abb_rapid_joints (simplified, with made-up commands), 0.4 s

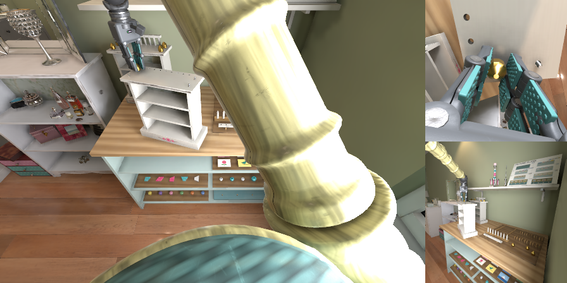R joints 140 -14 0 68 11 -72 160, 882 -43 331, 0 0 -100, -44 90 0, 21. Torso joints 516. Base. Camera 123 -33 615, 63 -29 -73, -42 -91 0
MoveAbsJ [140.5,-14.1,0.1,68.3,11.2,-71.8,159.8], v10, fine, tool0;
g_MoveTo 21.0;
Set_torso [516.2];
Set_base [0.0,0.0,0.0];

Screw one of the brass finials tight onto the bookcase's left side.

MoveAbsJ [140.3,-11.1,4.7,68.4,5.7,-71.2,144.7], v50, fine, tool0;
g_MoveTo 33.2;
Set_torso [514.8];
